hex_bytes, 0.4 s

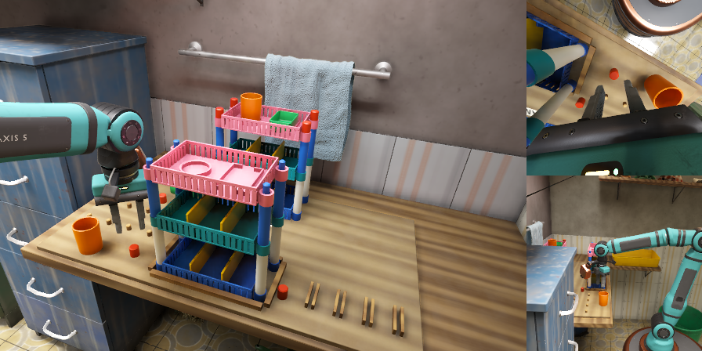R -266 469 607, 0 100 0, -93 0 -36, 35. Camera 563, 2 48 88, 100 -5 0

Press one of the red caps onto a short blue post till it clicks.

80280D8CA800800800AD7
